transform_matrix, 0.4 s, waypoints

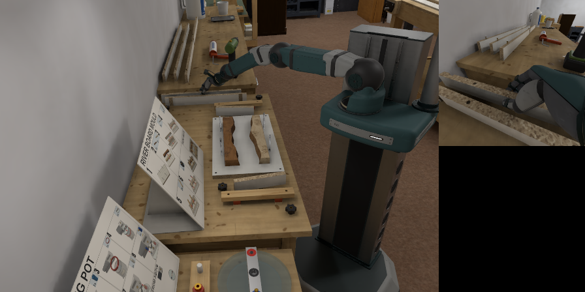R 12 -843 -4, 44 -45 -78, -71 -70 0, 12, tips 15 33 124, 23 61 125, 6 60 126. Base. Camera 1111 400 732, -58 -60 -54, -69 72 -7
matrix: 0.547 -0.713 0.440 0.012 -0.556 -0.702 -0.446 -0.843 0.626 -0.001 -0.779 -0.004; gripper: 0.012; thumb: 0.015 0.033 0.124; index: 0.023 0.061 0.125; middle: 0.006 0.060 0.126
base: 0.000 0.000 0.000

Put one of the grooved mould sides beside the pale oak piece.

matrix: 0.551 -0.707 0.444 0.020 -0.552 -0.707 -0.442 -0.822 0.626 -0.002 -0.780 0.059; gripper: 0.000; thumb: 0.018 0.057 0.114; index: 0.022 0.049 0.121; middle: 0.005 0.047 0.120
